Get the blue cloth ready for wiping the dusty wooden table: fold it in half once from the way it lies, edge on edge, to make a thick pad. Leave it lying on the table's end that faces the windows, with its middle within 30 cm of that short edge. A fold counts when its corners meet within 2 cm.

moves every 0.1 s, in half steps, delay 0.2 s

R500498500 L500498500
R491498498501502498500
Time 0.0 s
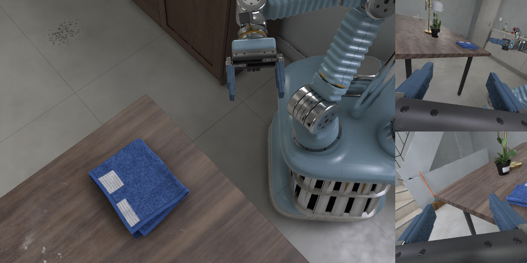C564 R530668352499507400401511502094e609666423 L653668321401507486485495599094e722667409

R480500496504506495500
R458504490508512491500
R435510487512516489500
R415512482516522485500
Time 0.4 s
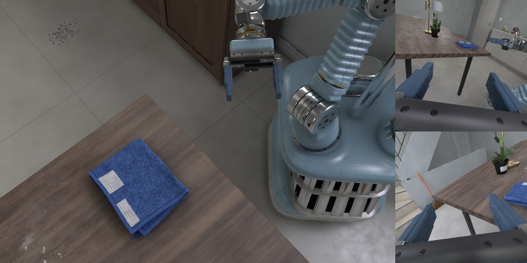C564 R526668351495509401401514506094e608664421 L654668321401507486485495599094e722667409

R403514480517526483500
R399514479518528482500
R398516478518528482500
R398514478520528480500
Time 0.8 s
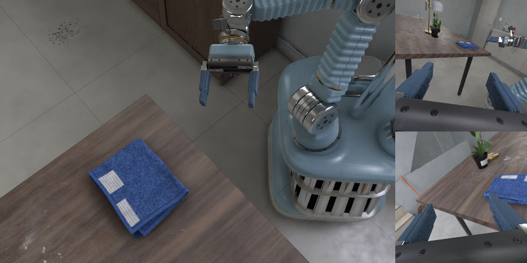C564 R509671347482522404405523523094e598658413 L653668321401507486485495599094e722667409

R396514480518530479500
R398514481518530482500
R398516481518530482500
R399514482518528482500
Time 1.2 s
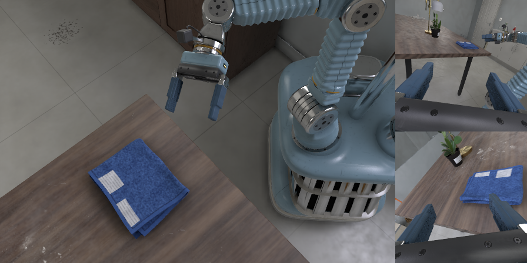C564 R489674343469537412415531543094e586654403 L653668321401507486485495599094e722667409

R399514482518528482500
R404514483518528482500
R412512485517526483500
R427508490515522486500
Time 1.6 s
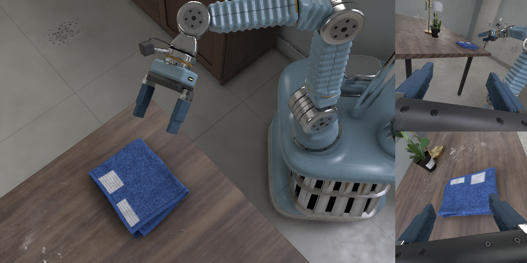C564 R470678340460552424428534561094e572654393 L653668321401507486485495599094e722667409

R448504493509516492500
R470502495504510495500
R489498498501506498500
hold
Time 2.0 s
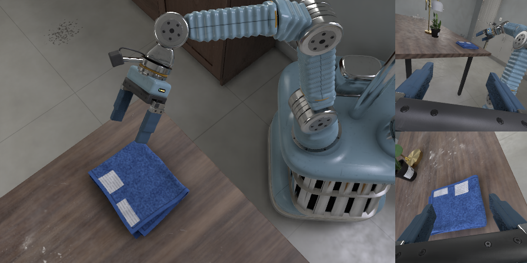C564 R459680338457560433438534571094e562655389 L653668321401507486485495599094e722667409

hold
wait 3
R502496501
R502494501
hold
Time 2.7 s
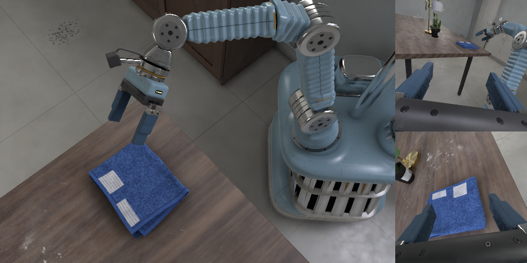C564 R458679338456560434439534572094e562655389 L653668321401507486485495599094e722667409

hold
hold
R499508502498498496494
R496520502495496488480
R490538502491494479500
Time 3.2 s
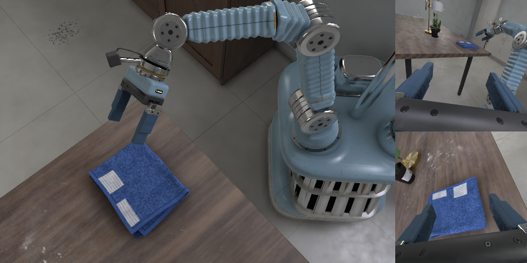C564 R458679338456560434439534572094e562655389 L653668321401507486485495599094e722667409

R487550502487494475488
R485558503485492471500
R489556501485494474497
R495552496490494481500
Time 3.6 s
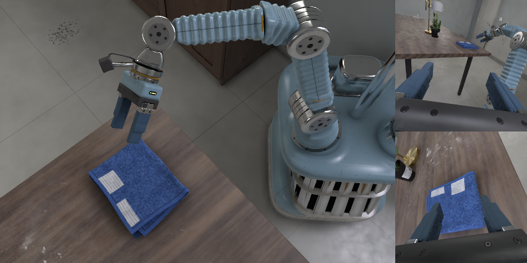C564 R456687338467561428442547567062e554658387 L653668321401507486485495599094e722667409

R507544492495498490500
R509534492
R511520491500500500493
R513510488
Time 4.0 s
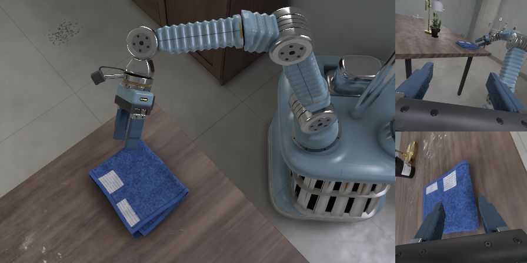C564 R456698337476560424446557562059e550660386 L653668321401507486485495599094e722667409

R514504483500500500487
R517506480
R515504486500500500486
R511506491
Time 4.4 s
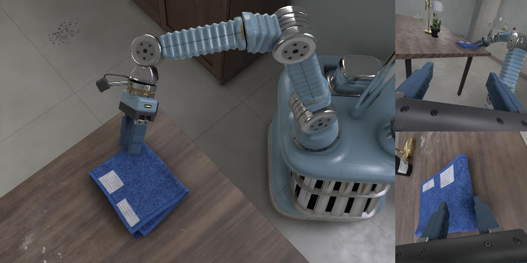C564 R458700335476560424446557562039e552659387 L653668321401507486485495599094e722667409

R505506497500500500490
R500508500500500500490
R499508504500500500494
hold
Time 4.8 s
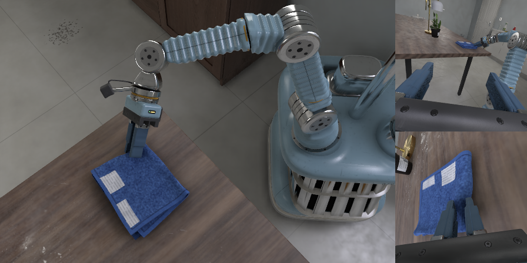C564 R459702333476560424446557562016e553658387 L653668321401507486485495599094e722667409

R499504502
R499504502501500498500
R499504502501500498494
R499502502501500498494
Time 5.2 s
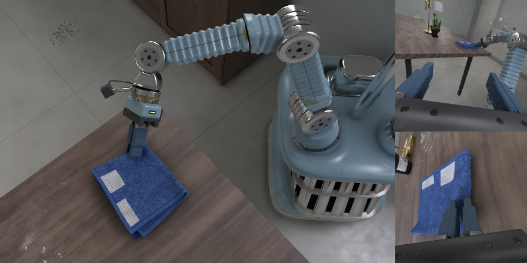C564 R459702333476559423446557562012e552659387 L653668321401507486485495599094e722667409

R499502502500500500495
R499502502500500500495
hold
R499502502503500500500
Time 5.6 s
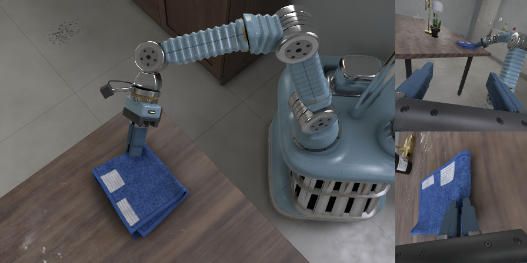C564 R459702333476559423446558561009e552659387 L653668321401507486485495599094e722667409

hold
hold
hold
hold
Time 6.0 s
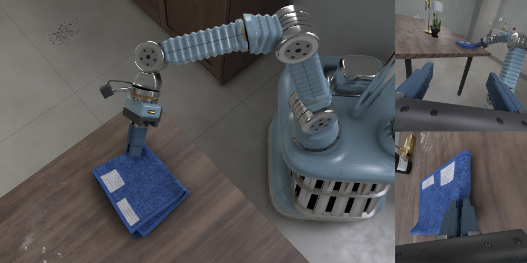C564 R459702333477560423446558561009e552659387 L653668321401507486485495599094e722667409

R501492498505502507500
R504480495508504515500
R509462489515506523500
R513448485516506530500
R518442479520506533500
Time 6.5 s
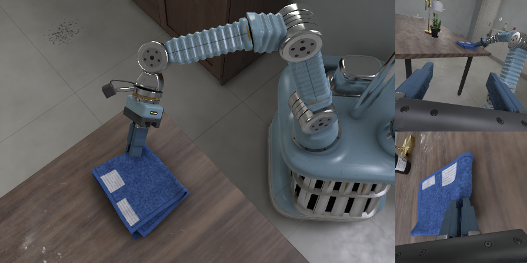C564 R460700332470561427443550565009e556657388 L653668321401507486485495599094e722667409

R521444476521506534500e558484503
R525450471521504534500
R529456467523502535500
R533462462524502534500
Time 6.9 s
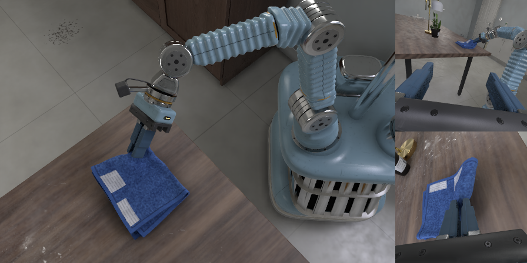C564 R463690328454562436437528572009e567654389 L653668321401507486485495599094e722667409

R534468461526502531500
R529476467522500524500
R521484476517500517500
R510490488509500511500
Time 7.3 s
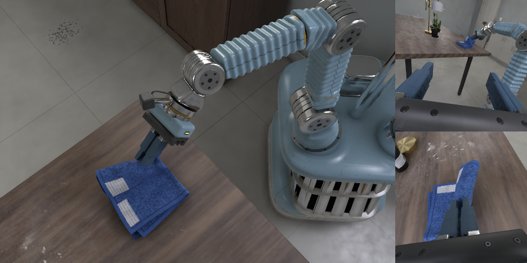C564 R469684320441561446434503575008e575653387 L653668321401507486485495599094e722667409

hold
hold
hold
hold
